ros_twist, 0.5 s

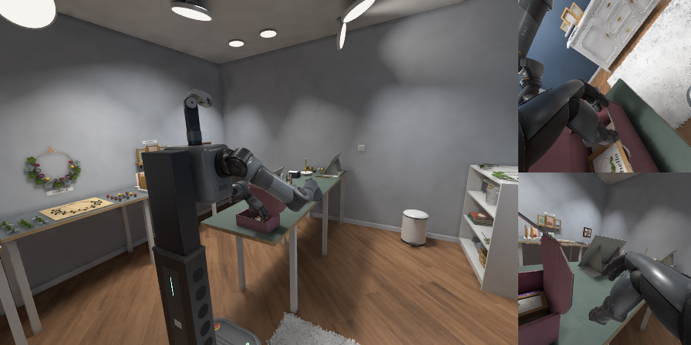R 629 -188 161, 5 65 -76, 77 45 44, 70, tips 17 4 123, 28 90 125, 6 90 124, -16 90 121. L 422 -45 96, 22 -2 -97, 9 100 0, 50, tips 17 -13 124, 27 -80 125, 6 -80 125, -16 -81 121. Base. Camera -640 -726 649, 83 52 -20, 52 -85 -4

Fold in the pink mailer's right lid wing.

right_twist: {linear: {x: -0.052, y: 0.075, z: -0.020}, angular: {x: -0.02, y: 0.01, z: -0.02}}
right_gripper: {position: 0.070}
right_thumb: {thumb_x: 0.000, thumb_y: 0.000, thumb_z: 0.000}
right_index: {index_x: 0.000, index_y: 0.000, index_z: 0.000}
right_middle: {middle_x: 0.000, middle_y: 0.000, middle_z: 0.000}
right_ring: {ring_x: 0.000, ring_y: 0.000, ring_z: 0.000}
left_twist: {linear: {x: 0.000, y: 0.000, z: 0.000}, angular: {x: 0.00, y: 0.00, z: 0.00}}
left_gripper: {position: 0.035}
left_thumb: {thumb_x: 0.000, thumb_y: 0.000, thumb_z: 0.000}
left_index: {index_x: 0.000, index_y: -0.002, index_z: 0.001}
left_middle: {middle_x: 0.000, middle_y: 0.000, middle_z: 0.000}
left_ring: {ring_x: 0.000, ring_y: 0.000, ring_z: 0.000}
cmd_vel: {linear: {x: 0.000, y: 0.000}, angular: {z: 0.000}}
